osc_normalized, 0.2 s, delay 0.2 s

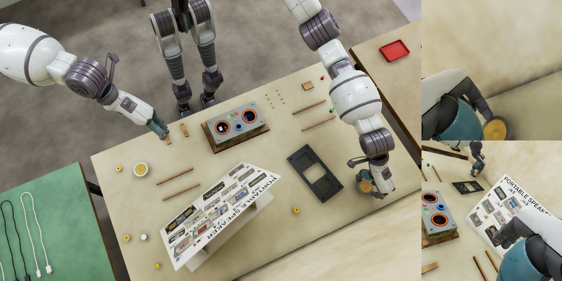R 439 -316 272, -1 0 -100, 82 57 0, 119, tips 21 -14 152, 30 130 154, 6 130 155. L 935 352 32, 3 1 -100, -97 -25 -3, 34, tips 22 -19 153, 22 -92 155, 9 -54 86. Base. Camera 861 -262 1185, -29 12 -95, 41 91 -1

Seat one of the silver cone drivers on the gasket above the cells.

[0.000, 0.000, 0.000, 0.000, 0.000, 0.000, -1.00, 0.000, 0.000, 0.000, 0.000, 0.000, 0.000, 0.000, 0.000, 0.000, -0.005, -0.004, 0.037, 0.000, 0.000, 0.000, 0.69, 0.000, 0.000, 0.000, 0.000, 0.000, 0.000, 0.000, 0.000, -0.014, 0.000, 0.000, 0.000]
